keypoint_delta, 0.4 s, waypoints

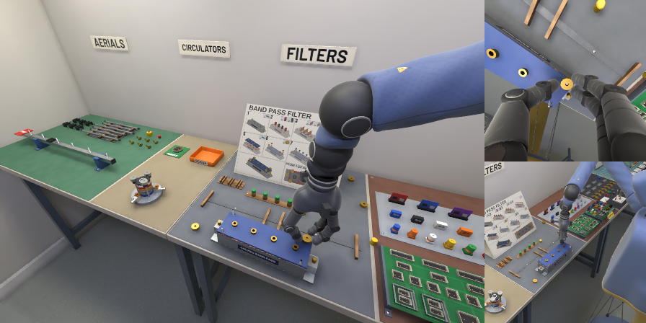R 169 484 357, -1 100 0, 99 1 12, 21, tips 0 -22 176, 15 20 178, -15 21 178. Camera 577, 0 57 82, 100 0 0

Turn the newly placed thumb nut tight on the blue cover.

R501504498513500469488500531t500501500i500500500m500500500
